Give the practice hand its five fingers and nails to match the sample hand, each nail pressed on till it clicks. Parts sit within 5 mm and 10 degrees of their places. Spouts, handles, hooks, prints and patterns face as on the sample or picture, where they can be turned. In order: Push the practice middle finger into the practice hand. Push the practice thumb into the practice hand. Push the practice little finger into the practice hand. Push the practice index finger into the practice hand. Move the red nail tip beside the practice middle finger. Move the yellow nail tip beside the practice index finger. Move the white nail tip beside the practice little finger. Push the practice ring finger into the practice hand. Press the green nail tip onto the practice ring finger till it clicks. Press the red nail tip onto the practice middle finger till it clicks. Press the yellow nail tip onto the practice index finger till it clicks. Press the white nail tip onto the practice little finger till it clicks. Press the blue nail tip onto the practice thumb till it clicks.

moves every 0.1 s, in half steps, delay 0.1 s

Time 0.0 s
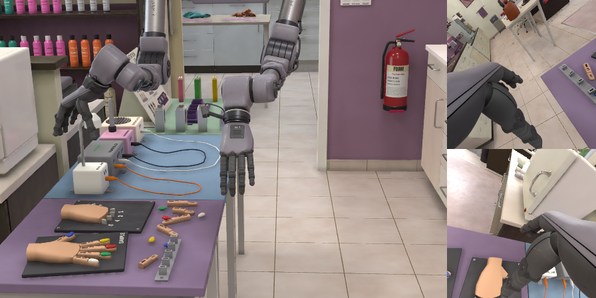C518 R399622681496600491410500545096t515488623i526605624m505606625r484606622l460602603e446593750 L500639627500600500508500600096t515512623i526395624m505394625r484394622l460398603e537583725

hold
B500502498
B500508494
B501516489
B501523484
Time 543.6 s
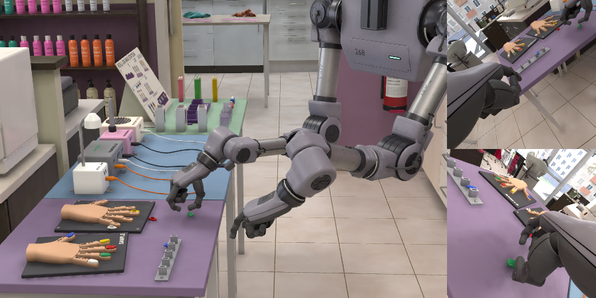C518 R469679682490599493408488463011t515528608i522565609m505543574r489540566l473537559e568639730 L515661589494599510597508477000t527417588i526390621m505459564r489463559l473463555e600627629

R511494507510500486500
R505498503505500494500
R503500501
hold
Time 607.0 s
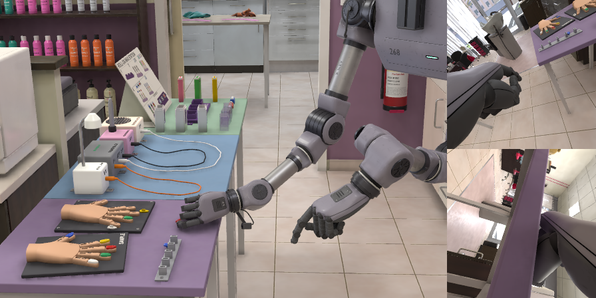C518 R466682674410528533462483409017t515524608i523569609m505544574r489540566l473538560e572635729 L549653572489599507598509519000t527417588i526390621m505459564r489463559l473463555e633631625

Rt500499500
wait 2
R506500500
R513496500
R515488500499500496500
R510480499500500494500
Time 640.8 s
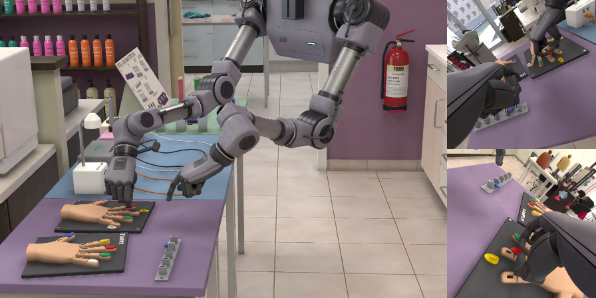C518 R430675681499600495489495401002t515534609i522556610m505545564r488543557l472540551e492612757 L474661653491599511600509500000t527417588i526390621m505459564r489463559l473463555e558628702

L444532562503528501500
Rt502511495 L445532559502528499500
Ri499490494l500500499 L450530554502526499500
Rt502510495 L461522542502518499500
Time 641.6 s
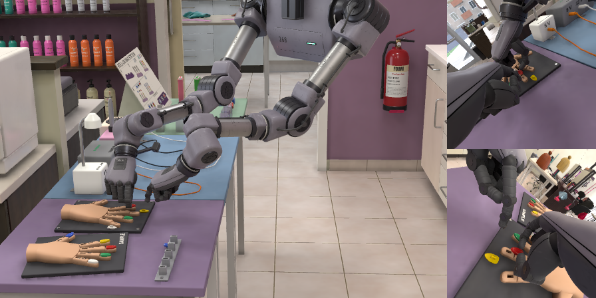C518 R430675681499600495489495401002t515534609i522556610m505545563r488543556l472540550e492612757 L459670670496599516596508474000t527417588i526390621m505459564r489463559l473463555e545620705

hold
R508502498499498498500 L485502507501500502500
R515506495499494498500 L473506513
R511510496 L468508517500502500500
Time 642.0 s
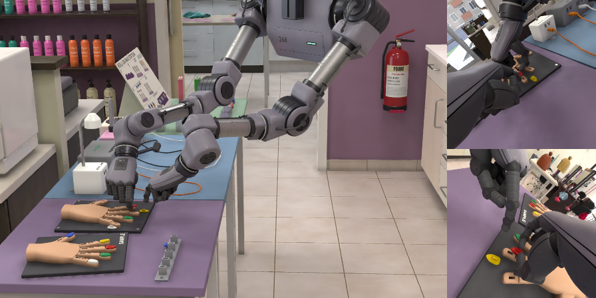C518 R432676681499600494491494401002t515534609i522556610m505545563r488543556l472540550e492612757 L456671672495599516596509474000t527417588i526390621m505459564r489463559l473463555e543619705

R506510498 L469510514
R502506499 L476510510
L483510505
hold
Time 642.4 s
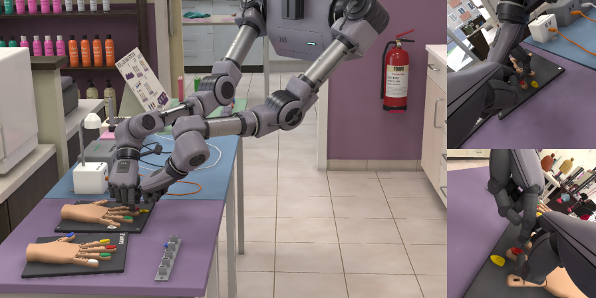C518 R433677681499600494491494401002t515534609i522556610m505545563r488543556l472540550e493612757 L450673674496599516596509473000t527417588i526390621m505459564r489463559l473463555e539615704

L498502501
hold
hold
R500502500499500498500
R500504500 L498504501
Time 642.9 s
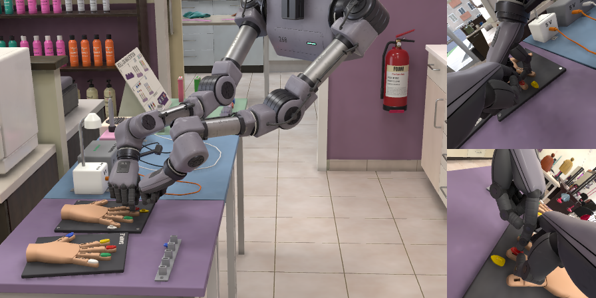C518 R433677681500600494491494401002t515534609i522556610m505545563r488543556l472540550e492612757 L450673674496599516596509473000t527417588i526390621m505459564r489463559l473463555e539615704

R501504502
R501504502 L497504499
L497504499
R500502500 L498504501
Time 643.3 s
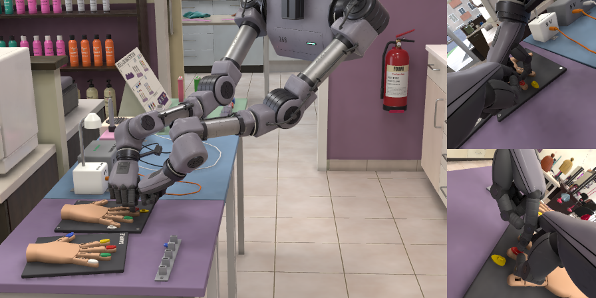C518 R433678681500600494491494401002t515534609i522556610m505545563r488543556l472540550e492612757 L450674674496599516596509473000t527417588i526390621m505459564r489463559l473463555e538614703

hold
hold
hold
L500502500
L500504500
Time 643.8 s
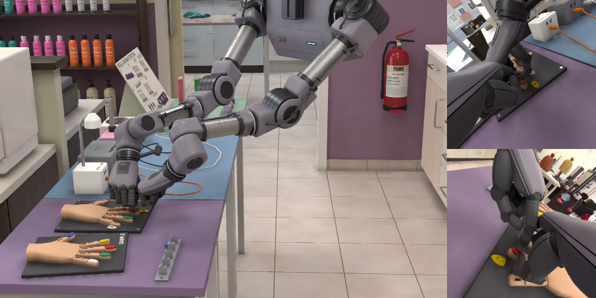C518 R433678681500600494491494401002t515534609i522556610m505545563r488543556l472540550e492612757 L449675674496599516596509473000t527417588i526390621m505459564r489463559l473463555e538614703

L500506500
hold
L500504500
L500502500498500501500
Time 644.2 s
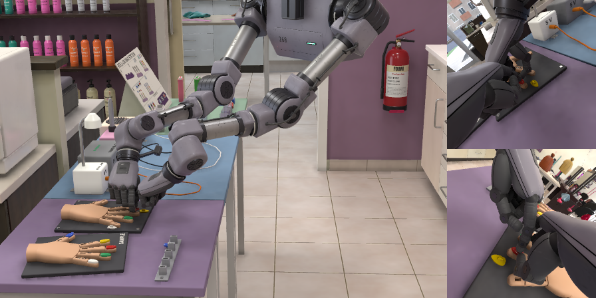C518 R433678681500600494491494401002t515534609i522556610m505545563r488543556l472540550e492612757 L449676674495599516596509473000t527417588i526390621m505459564r489463559l473463555e538613703

hold
hold
L500502500
R503504501 L502504499499500498500
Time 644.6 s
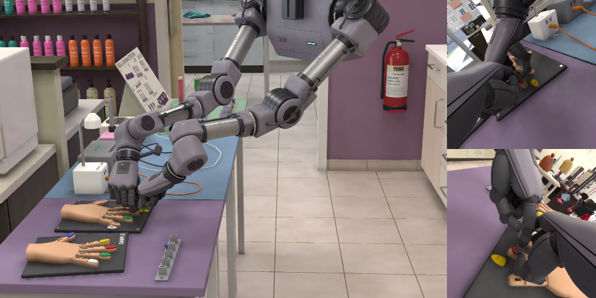C518 R433678681500600494491494401002t515534609i522556610m505545563r488543556l472540550e492612757 L449676674495599515596509473000t527417588i526390621m505459564r489463559l473463555e538614703

L502504499499502496500
R503504501 L503504501498502494500
Rt502510496i499489493 L501504502
hold
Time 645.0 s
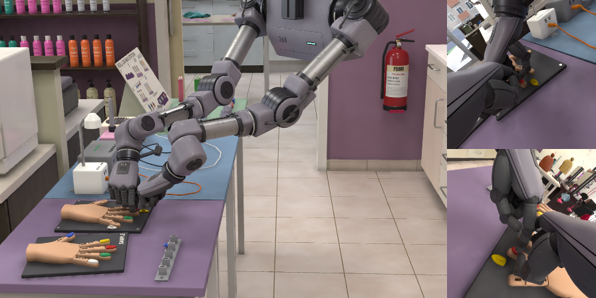C518 R433678681500600494491494401002t515534609i522556610m505545563r488543556l472540550e492612757 L449676674497599514596507472000t527417588i527389621m505459564r489463559l473463555e537613703

hold
R503504501 L503504501
R503506503 L504506501499500496500
R505506503
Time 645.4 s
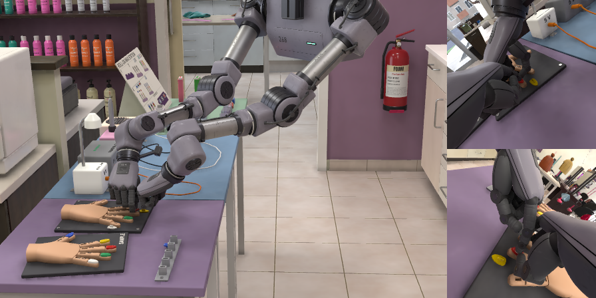C518 R433678681500600494491494401002t515533609i522556610m505545563r488543556l472540550e492612757 L449676674497599514596507472000t527417588i527389621m505459564r489463559l473463555e537613703

R505506503t503511495i499489493 L504506501499500496500
R505508503
L504508501498500494500
hold
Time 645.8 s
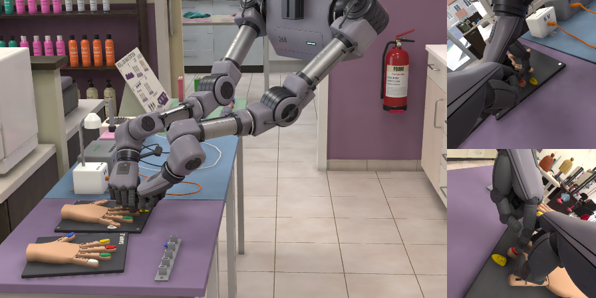C518 R433679681500600494491494401002t515533609i522556610m505545563r488543556l472540550e492612757 L450676674499599514596505472000t527417588i527388620m505459564r489463559l473463555e537612702

R505508503t503512495i499488493
hold
hold
L507508502
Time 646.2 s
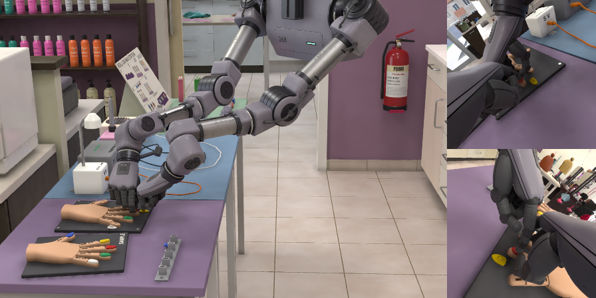C518 R432679681500600494491494401002t515533609i522556610m505545563r488543556l472540550e492612757 L450676674499599514596505472000t527417588i527388620m505459564r489463559l473463555e537612702

L507510502498500494500
R508508504
L505510503498500492500
R508510504 L508512504
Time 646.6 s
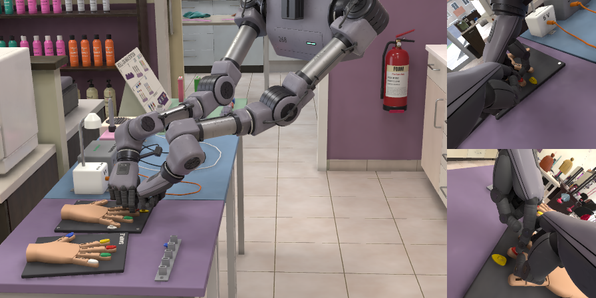C518 R433679681500600494491494401002t515533609i522556610m505545563r488543556l472540550e492613757 L450677674500599514596504471000t527417588i527387620m505459564r489463559l473463555e536612702

L509514503498500492500
hold
hold
hold
